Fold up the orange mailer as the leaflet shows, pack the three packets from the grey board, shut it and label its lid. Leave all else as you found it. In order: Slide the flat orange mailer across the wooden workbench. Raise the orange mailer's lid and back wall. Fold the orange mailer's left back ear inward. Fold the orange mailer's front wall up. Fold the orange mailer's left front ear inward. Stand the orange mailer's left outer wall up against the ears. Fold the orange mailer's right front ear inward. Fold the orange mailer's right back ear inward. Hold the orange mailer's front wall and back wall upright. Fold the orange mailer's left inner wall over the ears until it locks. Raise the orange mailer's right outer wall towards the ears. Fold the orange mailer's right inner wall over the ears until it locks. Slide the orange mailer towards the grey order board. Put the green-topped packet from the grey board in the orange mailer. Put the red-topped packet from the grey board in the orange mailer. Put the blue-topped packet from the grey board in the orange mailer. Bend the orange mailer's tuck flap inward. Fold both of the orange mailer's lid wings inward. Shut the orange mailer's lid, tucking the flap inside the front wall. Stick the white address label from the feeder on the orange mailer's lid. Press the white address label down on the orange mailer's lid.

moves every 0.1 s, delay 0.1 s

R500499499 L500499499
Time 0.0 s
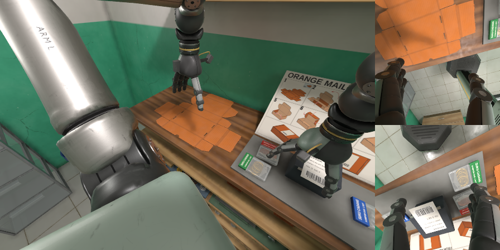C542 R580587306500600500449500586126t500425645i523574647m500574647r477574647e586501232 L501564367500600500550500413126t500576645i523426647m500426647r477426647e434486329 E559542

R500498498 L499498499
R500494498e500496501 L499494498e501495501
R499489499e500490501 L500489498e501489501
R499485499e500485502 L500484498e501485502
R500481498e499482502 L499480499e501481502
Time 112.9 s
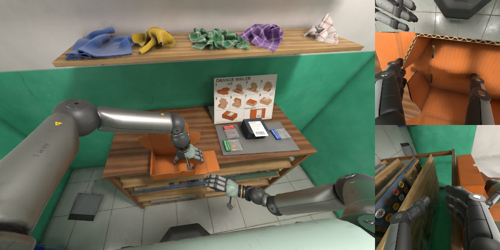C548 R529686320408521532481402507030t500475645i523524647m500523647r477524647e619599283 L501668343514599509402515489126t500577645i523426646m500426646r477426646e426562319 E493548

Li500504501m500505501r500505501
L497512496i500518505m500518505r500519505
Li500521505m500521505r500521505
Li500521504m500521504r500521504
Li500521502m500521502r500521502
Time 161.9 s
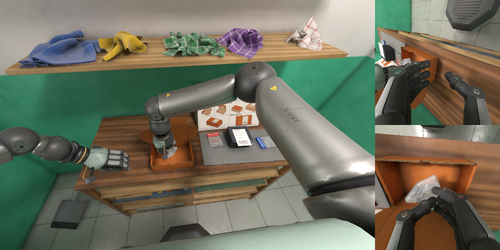C548 R471647349495598519403500474000t500489643i523497645m500505647r477497645e543544331 L430638320556582512420557482030t500525645i523477646m500477647r477477646e355550249 E493548

R499538501
R501534501
R501526500
R501519498
R501510498
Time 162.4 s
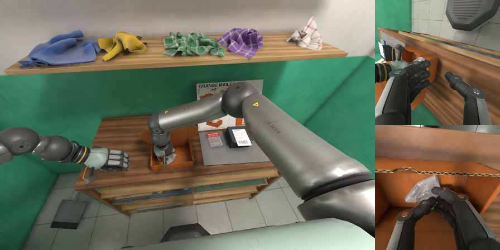C548 R470665350495598520403500474000t500489643i523497645m500505647r477497645e537557330 L430638320555582512420557482030t500525645i523477646m500477647r477477646e355550249 E493548

hold
hold
hold
hold
hold
hold
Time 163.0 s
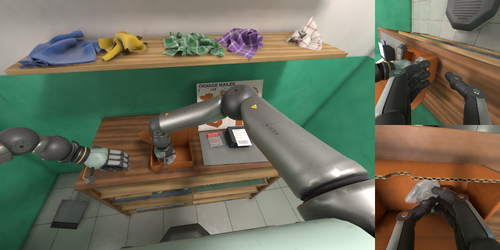C548 R470667350495598520403500474000t500489643i523497645m500504647r477497645e537559330 L430638320556582512420557482030t500525645i523477646m500477647r477477646e355550249 E493548

R501498500t500500499i500505501m500500499r500506501
Rt500490501i500518502m500512500r500519502
R501498499t500483502i500526501m500521500r500524502
R501498499t500483502i500521500m500521500r500519501
R501498499i500517500m500515500r500516500
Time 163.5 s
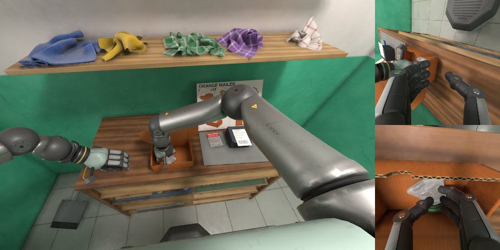C548 R470667350495598520403500474018t500480644i523514647m500516647r477515647e537559330 L430638320556582512420557482030t500525645i523477646m500477647r477477646e355550249 E493548

R501498499
R501498499
R501498499
R501498499
hold
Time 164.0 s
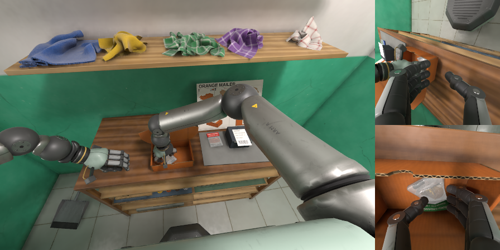C548 R470666350495598520403500474038t500472645i523527647m500527647r477527647e537558330 L430638320556582512420557482030t500525645i523477646m500477647r477477646e355550249 E493548

hold
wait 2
R501480499
R502462499
R503455500
R507458499
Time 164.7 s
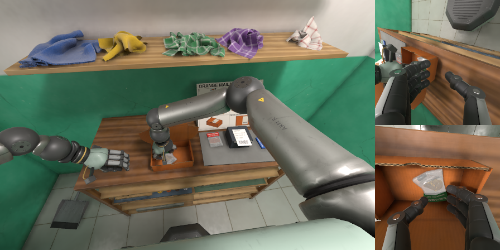C548 R470656350494598520403500474038t500471645i523527647m500527647r477527647e539554331 L430638320556582512420557482030t500525645i523477646m500477647r477477646e355550249 E493548

R519468499499501500500
R531481499497502499500e526484503
R544489499496502499500
R552493499497503499500
R555494499497503499500
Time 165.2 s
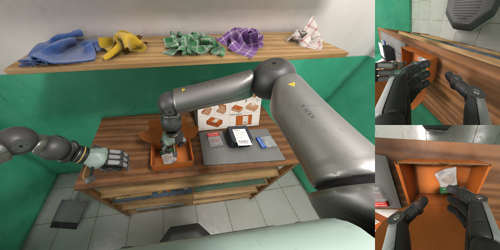C548 R486642350496599517403500477038t500471645i523527647m500527647r477527647e553543332 L430637320556582512420557482030t500525645i523477646m500477647r477477646e355550249 E493548

R555495499496502499500
R554495498496502499500e547493493
R555495498496503499500
R553494498496503499500
R555495499496503499500
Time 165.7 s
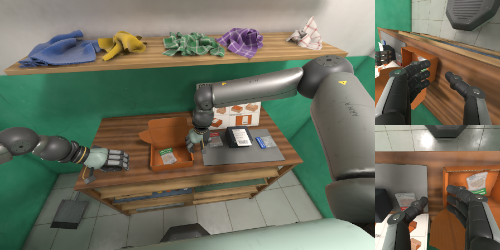C548 R515640349497599510402499482038t500471645i523527647m500527647r477527647e580540329 L430638320556582512420557482030t500525645i523477646m500477647r477477646e355550249 E493548

R552496503498502499500
R548497508e532496484
R535500520503501500500
R520504533507500500500
R509506544511499500500
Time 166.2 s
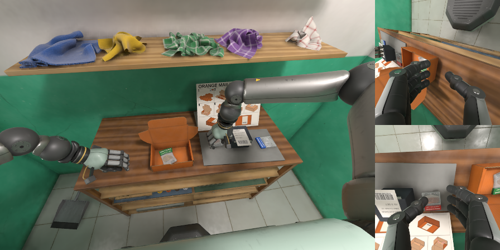C548 R539640356498599511401500485038t500471645i523527647m500527647r477527647e601539321 L429638321555582512420557482030t500525645i523477646m500477647r477477646e354550249 E493548

R502507548513498501500
R500507543512498501500e492505505
R500505535510498501500
R499502520
R500500505502500500500
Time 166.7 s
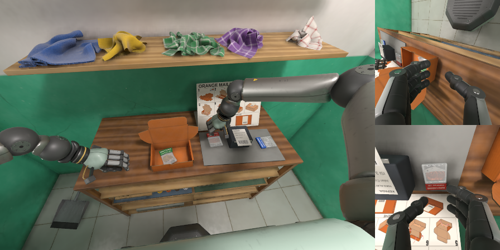C548 R540643378496596529402502482038t500471645i523527647m500527647r477527647e600542321 L430638320555582512420557482030t500525645i523477646m500477647r477477646e355550249 E493548

hold
hold
hold
hold
R501514500492500499500
R502528501484500498500
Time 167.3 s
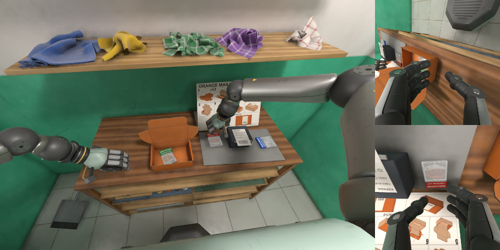C548 R540643379497595530402502482038t500471645i523527647m500527647r477527647e599542322 L429638320556582512420557482030t500525645i523477646m500477647r477477646e355550249 E493548

R502534502482500498500
R502534501483500498500
R501529500488500499500
R501524499494500499500
R501519498
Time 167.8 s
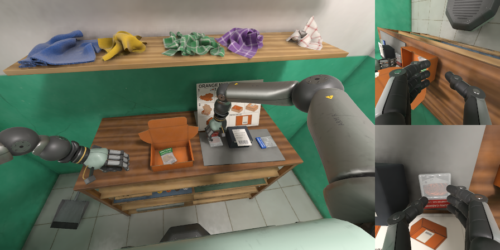C548 R541660379500600501402500481038t500471645i523527647m500527647r477527647e583552328 L430638320555582512420557481030t500525645i523477646m500477647r477477646e355550249 E493548

R501516498
R502509499
R502504499
hold
hold
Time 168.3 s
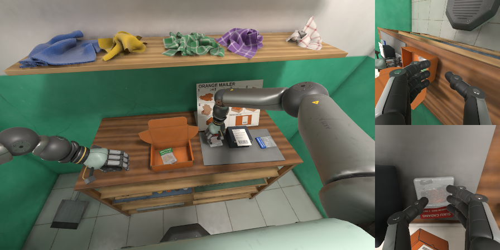C548 R541667380500600500402500481037t500472645i523526647m500527647r477526646e580557330 L430638320556582512420557482030t500525645i523477646m500477647r477477646e355550249 E493548

Ri500499500m500499500
R501501499t500504500i500496500m500496500r500496500
R501502499i500495500m500495500
R502503499t500505500i500495500m500495500r500496500
Rt500505500i500495500m500495500r500496500
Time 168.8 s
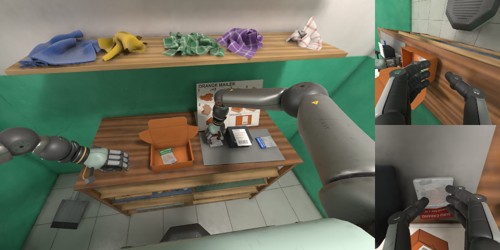C548 R541667380500600500402500481033t500474645i523524646m500524647r477524646e580557330 L430638320556582512420557482030t500525645i523477646m500477647r477477646e355550249 E493548

R503503499i500495500m500495500r500496500
Rt500505500i500495500m500495500r500496500
Rt500505500i500495500m500495500r500496500
R503504499t500505500i500495500m500495500r500496500
Rt500505500i500495500m500495500r500496500
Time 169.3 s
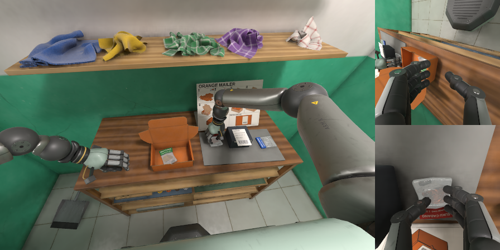C548 R541667380500600500402500481024t500478645i523520647m500520647r477520646e580557330 L430638321556582512420557482030t500525645i523477646m500477647r477477646e355550249 E493548

Rt500506500i500494500m500495500r500496500
R503503499t500506500i500494500m500495500r500495500
Rt500504500i500494500m500494500
R503504499t500500499i500493499m500494499r500495500
Rt500500499i500493499m500494499r500495500
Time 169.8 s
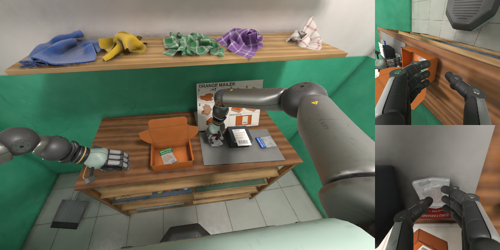C548 R541667380500600500402500481016t500482646i523515647m500516647r477516647e580557330 L430638321556582512420557482030t500525645i523477646m500477647r477477646e355550250 E493548

Ri500493499m500493499r500495500
R504503499r500494500
Ri500494500m500495500r500494500
Ri500494500m500494500r500494500
Ri500494500m500494500r500499500
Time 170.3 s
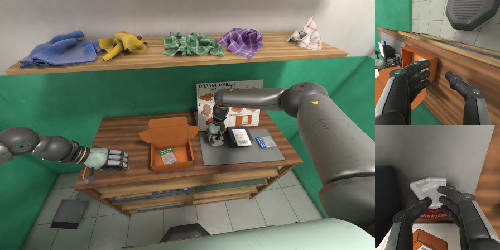C548 R541667380500600500402500481012t500480645i523509647m500510647r477512647e581557330 L430638321556582512420557482030t500525645i523477646m500477647r477477646e355550249 E493548

R504504499t500501500i500493499m500493499r500500499
Ri500493499m500493499
Rt500503499i500497499m500497499r500496499
R504503499t500506498i500496498m500496498r500495499
Rt500510496i500495497m500495497r500493498
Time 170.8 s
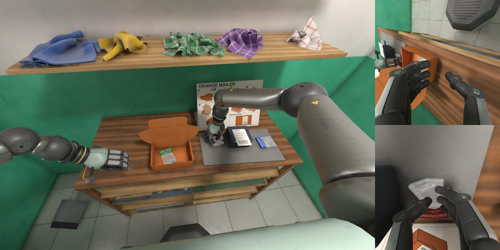C548 R540667380500600500402500481008t500480645i523504648m500506648r477511647e580557330 L430638321556582512420557482030t500525645i523477646m500477647r477477646e355550250 E493548

hold
R503503499t500509497
R503503499
hold
R503503499
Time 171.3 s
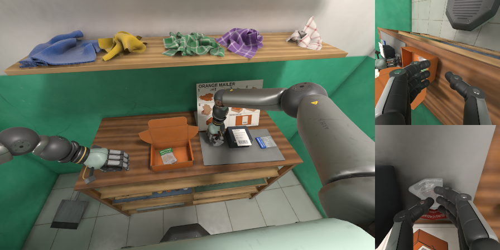C548 R541667380500600500402500481002t500485644i523502646m500504646r477506645e580557330 L430638321556582512420557482030t500525645i523477646m500477647r477477646e355550249 E493548

hold
Rm500496499
hold
hold
R503496499
R503486499
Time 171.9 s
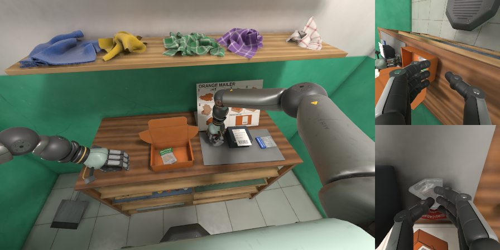C548 R541667380500600500402500481002t500485644i523502646m500504646r477506645e580557330 L430638321556582512420557482030t500525645i523477646m500477647r477477646e355550249 E493548

R502474499505500501500i500497499
R501464498511500502500
R501455497516500503500
R501451496519500503500m500495498r500498499e537473483
R501456491517500502500
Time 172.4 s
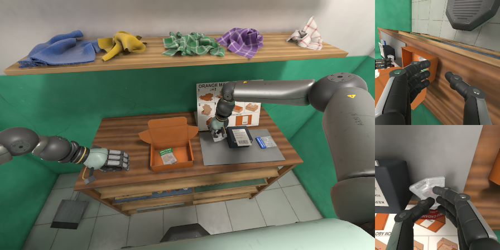C548 R541650379497598518402501481001t500485644i523500645m500504646r477505645e593549325 L430637320556582512420557482030t500525645i523477646m500477647r477477646e355550249 E493548

R501466483510501501500
R501481470500501500500r500499500
R500493458491502499500
R497499452486502499500r500499500
R494501451485501499500e494496503
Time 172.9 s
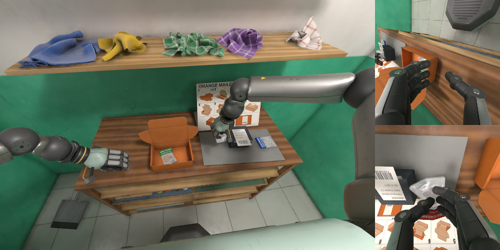C548 R541637364497597522401501484001t500485644i523499645m500504646r477505645e604541319 L429638320556582512420557482030t500525645i523477646m500477647r477477646e355550249 E493548

R483503461489500499500
R469504475494500499500
R458505487498498500500
R451505497502497501500
R449505501503497501500
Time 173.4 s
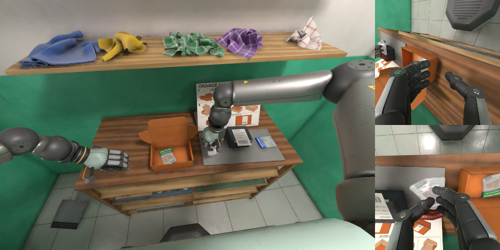C548 R525640350498599510402500482001t500485644i523499645m500504646r477504645e594541324 L429638321555582512420557482030t500525645i523477646m500477647r477477646e355550249 E493548

R449505501504497501500e454503515
R449504501505497501500e454502512
R450504501505497502500e453506509
R456507501504497502500e458509506
R462511501503497501500e462509503
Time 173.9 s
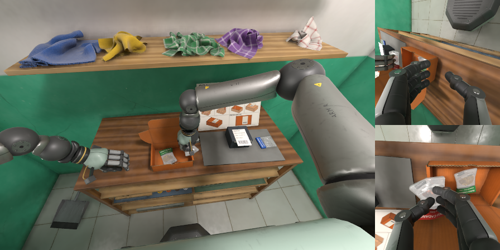C548 R497643351496598517403500477001t500486644i523499645m500504646r477504645e570543332 L430638320556582512420557482030t500525645i523477646m500477647r477477646e355551249 E493548

R474522501502498501500 Le500502502
R488533501
R497536502
R501536500r500499500
R501528500
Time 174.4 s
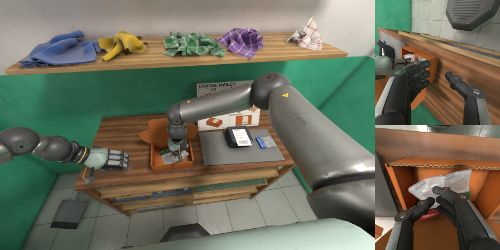C548 R487658352495598519403500475001t500486644i523499645m500504646r477504645e556552333 L430638320555582512420557481030t500525645i523477646m500477647r477477646e355550249 E493548

R501522499
R501513499
hold
R502500499501500500500t500506498
hold
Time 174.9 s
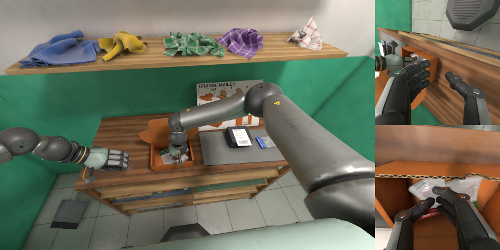C548 R487667353495598519403500475001t500486644i523499645m500504646r477503645e555559332 L430638320556582512420557482030t500525645i523477646m500477647r477477646e355550249 E493548

hold
Rr500499500
Ri500498500
Rt500504499i500501500m500497499r500501500
R501498499t500496500i500512502m500507500r500511501
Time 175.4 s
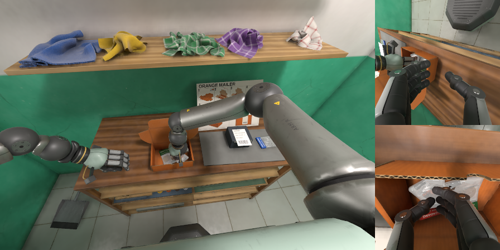C548 R487667353495598520403500475001t500486644i523499645m500504646r477503645e555559332 L430638320556582512420557482030t500525645i523477646m500477647r477477646e355550249 E493548

Rt500488501i500522502m500519501r500520502
R501498499t500485501i500525501m500522500r500520501
R501498499i500519500r500516501
Ri500512500r500509500
R501498499t500497500i500508500
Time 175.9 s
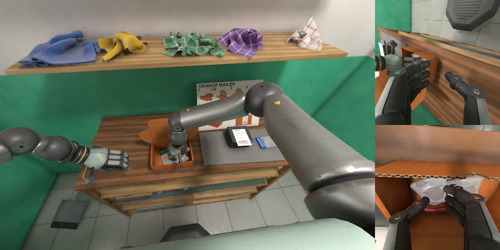C548 R487666353495598520403500475034t500473645i523523646m500525647r477524647e555559332 L430638320556582512420557482030t500525645i523477646m500477647r477477646e355550249 E493548

hold
R500498499i500504500
Ri500501500
R501498499i500499500
hold
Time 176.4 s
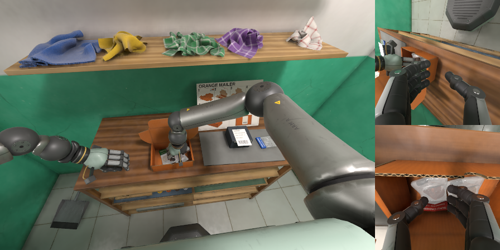C548 R487666353495598520403500475038t500472645i523528646m500527646r477527647e555558332 L430638320556582512420557482030t500525645i523477646m500477647r477477646e355550249 E493548

hold
hold
hold
hold
hold
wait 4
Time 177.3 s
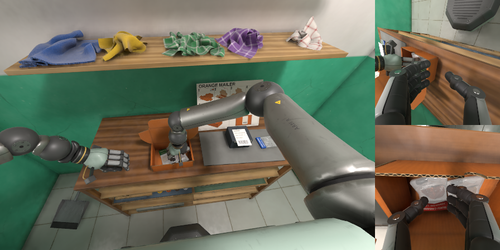C548 R487665352495598520403500475038t500472645i523527646m500527646r477527647e555558332 L430638320556582512420557482030t500525645i523477646m500477647r477477646e355550249 E493548

hold
hold
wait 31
R501496499
R501481499
R501465500
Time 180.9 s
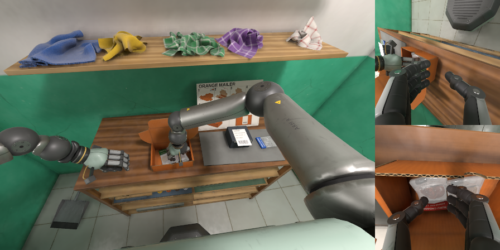C548 R487665352495598520403500475038t500472645i523527646m500527646r477527647e555558332 L430638320556582512420557482030t500525645i523477646m500477647r477477646e355550249 E493548

R503457500
R507457499499499500500e510472500
R519466497496497498500
R532476495493496497500
R543483495492494496500
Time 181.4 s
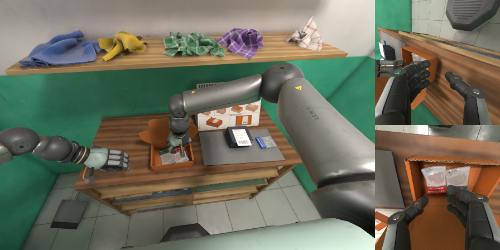C548 R491645352495598518404500473038t500472645i523527646m500527646r477527647e561545333 L430638320556582512420557482030t500525645i523477646m500477647r477477646e355550249 E493548

R550487495492493495500
R553491498493490495500e534489493
R553494502495487496500e534490491
R553498506498484497500e538491488
R553501509500483498500
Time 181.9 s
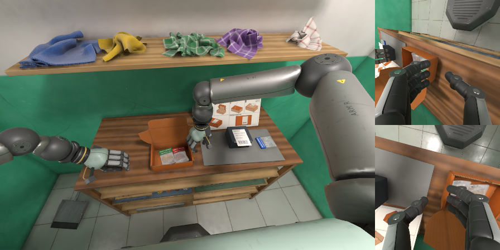C548 R517639351501600505410503457038t500472645i523527646m500527646r477527647e581539329 L430638320556582512420557482030t500525645i523477646m500477647r477477646e355551249 E493548

R553501511501482498500
R553501512502481498500
R553502511502481498500
R552502511502481498500e533498480
R553502511502481498500e531498479
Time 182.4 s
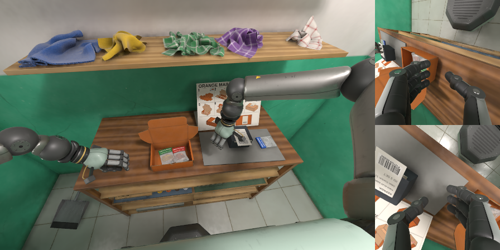C548 R546639357503600507430507429038t500472645i523527646m500527646r477527647e602537319 L429637320556582512420557482030t500525645i523477646m500477647r477477646e355550249 E493548

R553502511502481499500
R552502511502481499500e531511476
R553502511502481498500
R553502511502481498500
R551501511503481498500e521510478
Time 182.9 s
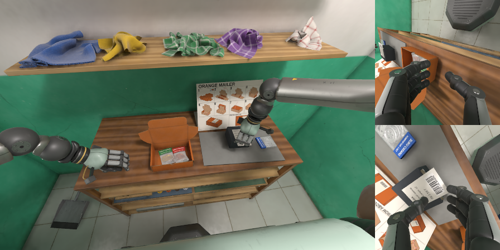C548 R575641363502599512460511409038t500472645i523527646m500527646r477527647e620540306 L429638320555582512420557482030t500525645i523477646m500477647r477477646e355551249 E493548

R551502511503481498500
R552502511502481498500
R552502511502481499500
R551502511502482499500
R545501509502484498500
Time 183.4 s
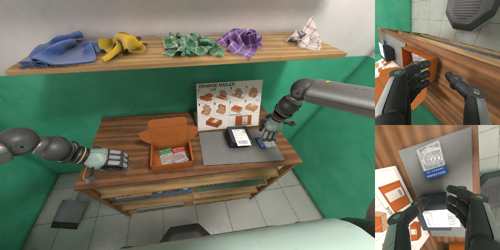C548 R604643370499599516495516401038t500472645i523527646m500527646r477527647e629544294 L429638321555582512420557482030t500525645i523477646m500477647r477477646e354551249 E493548

R536500507502486498500
R519499504501492499500
hold
R499499499
hold
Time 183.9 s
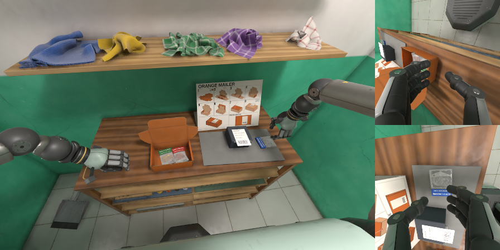C548 R619643373497598518515518403038t500472645i523527646m500527646r477527647e630545292 L429638321555582512420557482030t500525645i523477646m500477647r477477646e354551249 E493548

hold
hold
R499499499
hold
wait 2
R500513500496498499500
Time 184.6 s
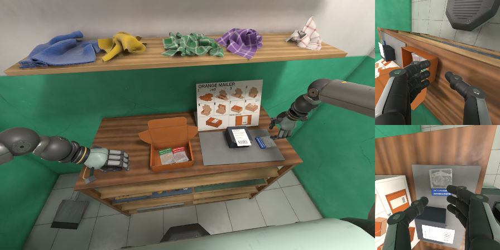C548 R619643373498598518515518403038t500472645i523527646m500527646r477527647e630545292 L429638320555582512420557482030t500525645i523477646m500477647r477477646e354551249 E493548

R501527502491496498500
R502534504489496498500
R501533504490497498500e470521534
R501528501494498499500e480525522
R501523498498499500500
